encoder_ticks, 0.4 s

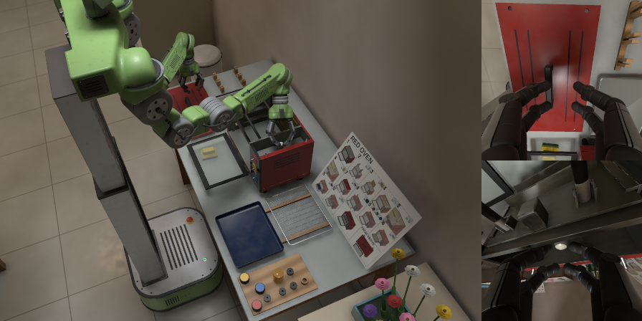R joints -19 21 40 34 76 161 139, 530 -170 237, -22 -57 -79, 94 -35 0, 25, tips 18 -22 147, 18 19 146, -18 10 143, -18 -12 144. L joints 41 -7 16 96 131 134 -90, 344 424 120, 0 0 -100, 100 0 0, 34, tips 19 25 147, 18 -25 147, -18 -25 146, -18 25 147. Torso joints 835. Base. Camera 30 -1133 1442, 21 60 -77, 93 -37 -5
1834,2281,2508,2437,2916,3881,3624,25,18,-22,147,18,19,146,-18,10,143,-18,-12,144,2513,1972,2227,3145,3535,3571,1019,34,19,25,147,18,-25,147,-18,-25,146,-18,25,147,835,0,0,2048

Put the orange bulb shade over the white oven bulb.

1876,2183,2765,2303,2962,3831,3611,34,18,-25,147,18,25,146,-18,24,146,-18,-24,147,2513,2007,2155,3184,3533,3572,1019,34,19,25,147,18,-25,147,-18,-24,146,-18,25,147,839,0,0,2048
